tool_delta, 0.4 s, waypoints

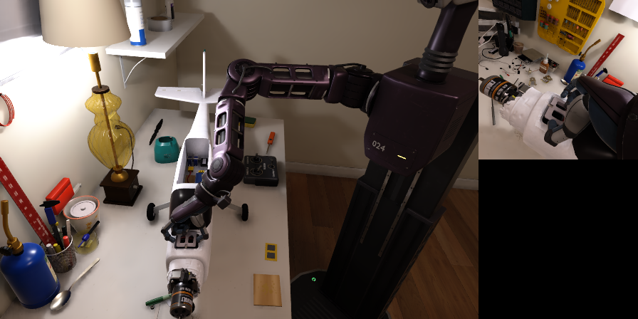R -98 588 487, 3 94 -34, -100 1 -5, 31, tips 13 10 91, 13 69 92, 5 37 62, -8 34 55, -18 33 50. Camera 842, 3 58 82, 100 -5 0

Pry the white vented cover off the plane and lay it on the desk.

R500500502499500501499t499500500i500499499m500500500r500500500l500500500
